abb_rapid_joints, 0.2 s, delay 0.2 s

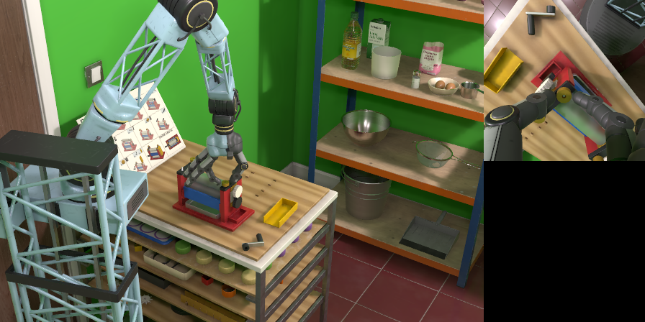R joints 72 32 41 133 -45 30 -109, 428 -276 190, -1 0 -100, -42 91 0, 26, tips 0 -26 175, 30 124 157, 0 24 178, -30 123 158. Torso joints 684. Base. Camera -1330 -820 1347, 83 23 -51, 27 -96 0
MoveAbsJ [72.3,31.5,41.2,133.2,-44.9,29.8,-109.3], vmax, fine, tool0;
g_MoveTo 26.3;
Set_thumb [0.0,-26.1,175.4];
Set_index [30.3,124.2,157.1];
Set_middle [0.0,23.5,177.8];
Set_ring [-30.3,123.3,158.1];
Set_torso [684.2];
Set_base [0.0,0.0,0.0];

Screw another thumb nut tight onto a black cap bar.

MoveAbsJ [69.2,30.7,37.5,133.1,-41.6,28.5,-98.7], vmax, fine, tool0;
g_MoveTo 5.3;
Set_thumb [0.0,-22.2,175.4];
Set_index [30.3,124.0,157.3];
Set_middle [0.0,17.6,176.8];
Set_ring [-30.3,123.4,158.1];
